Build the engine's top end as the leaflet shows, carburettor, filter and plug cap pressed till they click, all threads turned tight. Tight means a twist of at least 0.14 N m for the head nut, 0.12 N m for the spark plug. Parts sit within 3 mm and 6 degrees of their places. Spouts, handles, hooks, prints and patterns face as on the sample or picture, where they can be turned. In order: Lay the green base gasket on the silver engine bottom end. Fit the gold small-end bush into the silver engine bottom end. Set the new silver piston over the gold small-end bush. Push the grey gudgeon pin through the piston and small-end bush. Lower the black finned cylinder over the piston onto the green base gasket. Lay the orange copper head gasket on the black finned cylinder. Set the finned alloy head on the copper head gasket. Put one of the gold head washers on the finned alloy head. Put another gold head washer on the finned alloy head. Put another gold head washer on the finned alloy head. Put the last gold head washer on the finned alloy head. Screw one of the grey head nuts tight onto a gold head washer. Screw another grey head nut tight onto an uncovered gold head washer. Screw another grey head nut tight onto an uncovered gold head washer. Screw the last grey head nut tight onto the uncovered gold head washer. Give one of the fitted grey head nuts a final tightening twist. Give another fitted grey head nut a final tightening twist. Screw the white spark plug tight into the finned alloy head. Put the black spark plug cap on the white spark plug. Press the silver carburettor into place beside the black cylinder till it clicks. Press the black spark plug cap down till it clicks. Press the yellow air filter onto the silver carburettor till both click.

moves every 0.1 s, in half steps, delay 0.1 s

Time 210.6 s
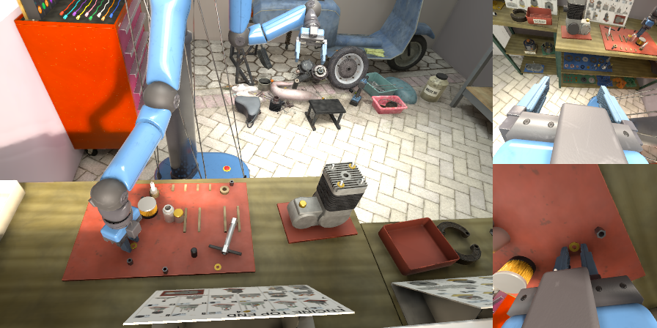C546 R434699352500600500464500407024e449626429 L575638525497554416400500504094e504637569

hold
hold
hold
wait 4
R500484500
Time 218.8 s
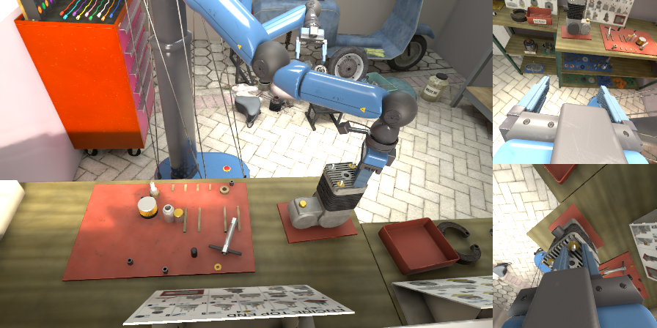C546 R588646377500600500467500406027e523590424 L575638525497554416400500504094e504637569

R485462492500502500500
R468470481500504500500
R450486470500508500500
R435498462500512500500
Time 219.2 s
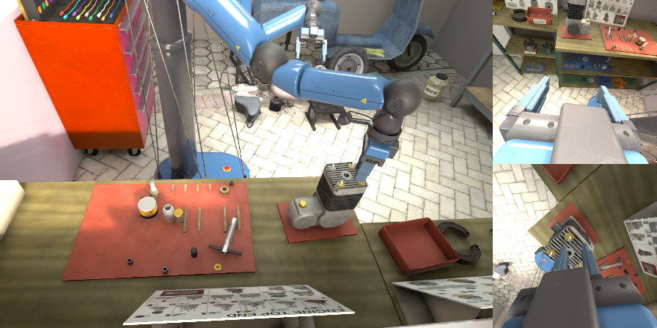C546 R584638375500600500465500406030e521591423 L575638525497554416400500504094e504637569

R421508458502512500500
R412512455502514500500
R411528457500514500500
R413544459500514502500
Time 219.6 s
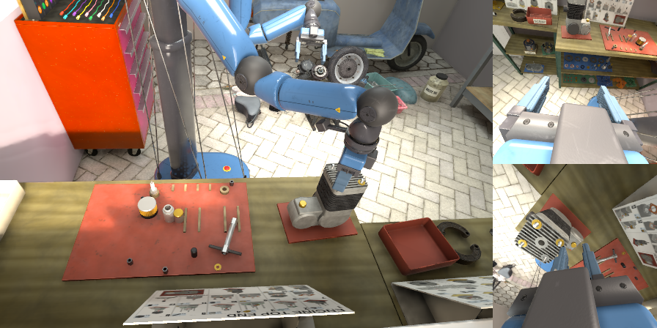C546 R567639366501600501456501410030e511599420 L575638525497554416400500504094e504637569

R415552461500514502500
R417556462498514500500
R416558464500514500500
R416558466500516500500
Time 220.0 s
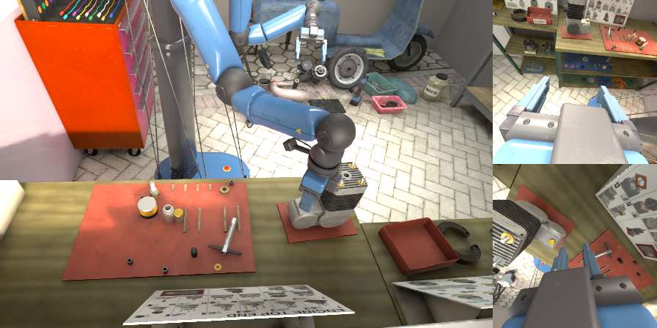C546 R548650357500600500447500415030e500608418 L575638525497554416400500504094e504637569

R416558468500516500500
R416558468500514500500
R416558468498514502500
R417560470498514502500
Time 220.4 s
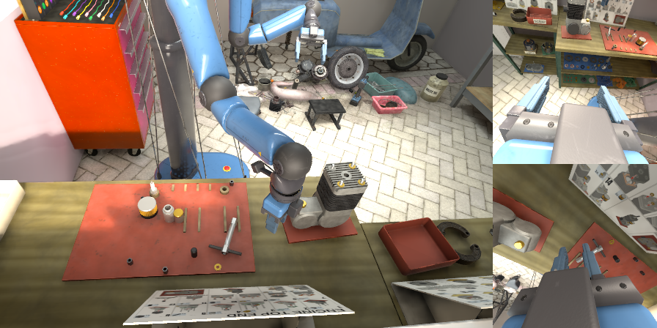C546 R530663349501600501437501422030e489613418 L575638525497554416400500504094e504637569

R421556472500514500500
R425554475500514500500
R433548476500512500500
R440542479500510500500
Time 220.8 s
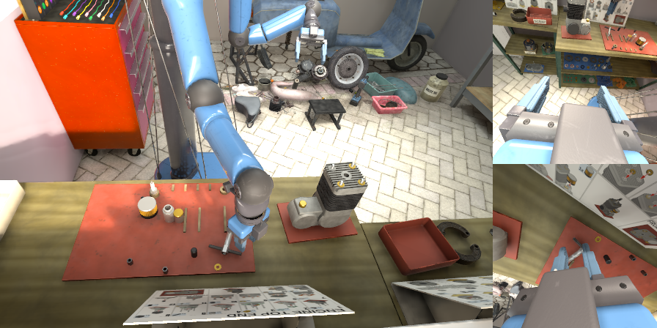C546 R512676343500600500429501430030e481615416 L575638525497554416400500504094e504637569

R450534483498510500500
R458530486498508502500
R465526489500506502500
R475522492500504500500
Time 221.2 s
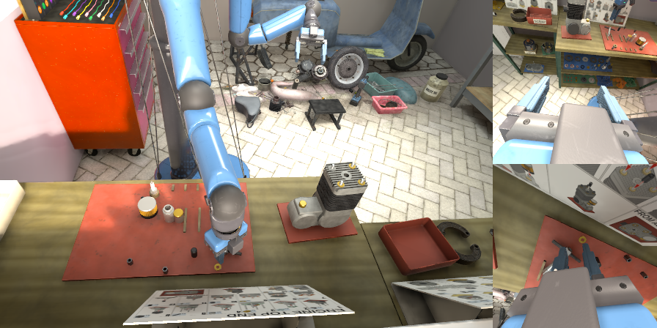C546 R500685339500600500424500435030e476615414 L575638525497554416400500504094e504637569

R484520496
R494516499500502500500
R500508500
hold
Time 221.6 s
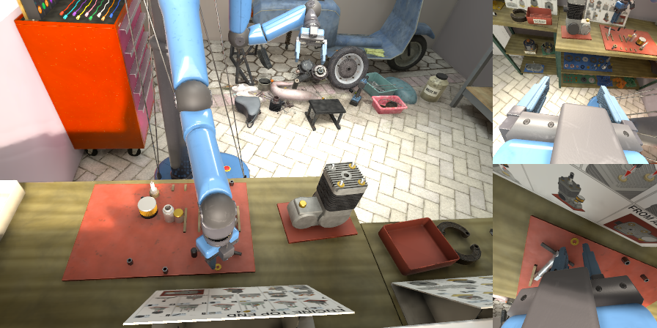C546 R496689338500600501423501437030e475614413 L575638525497554416400500504094e504637569

hold
hold
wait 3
R500516500
R500532500
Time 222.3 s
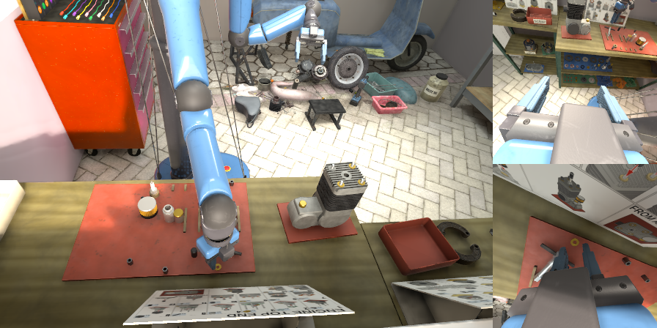C546 R496690337500600500422500437030e475614412 L575638525497554416400500504094e504637569

R500534500
R500528500498500500500
R500522500
R500516500
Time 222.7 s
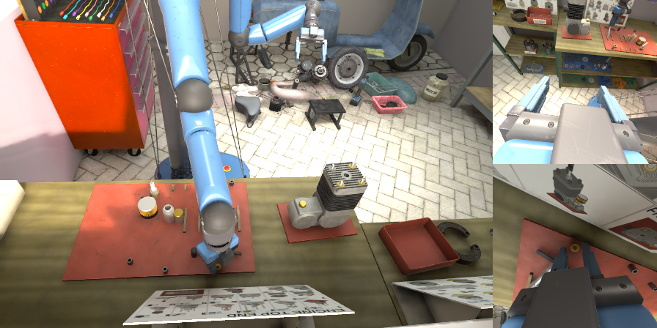C546 R496697338500600500422500437030e476612410 L575638525497554416400500504094e504637569

R500508500
hold
hold
R500500500500500500470
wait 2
